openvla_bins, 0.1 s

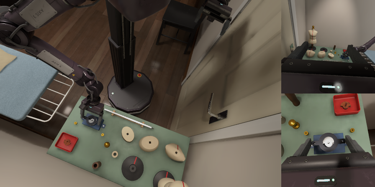R -285 148 796, -28 83 49, -93 -35 7, 95. L 293 -288 587, -45 83 -32, -88 -47 2, 110. Base. Camera 886, 8 -39 -92

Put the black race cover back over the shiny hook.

128 129 130 128 128 128 206 128 128 128 128 128 128 255 128 128 128
